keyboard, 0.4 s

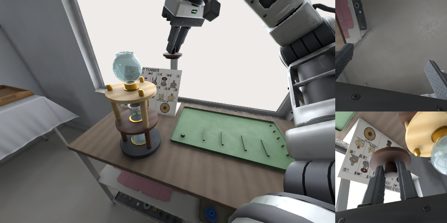R 19 41 419, -30 87 39, -79 1 -62, 20. L -372 -6 2, 0 100 1, -64 1 -77, 110. Base. Head -31 35. Camera 464, 0 57 82, 100 0 0

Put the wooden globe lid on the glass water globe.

R> a81 r41 s12 x11
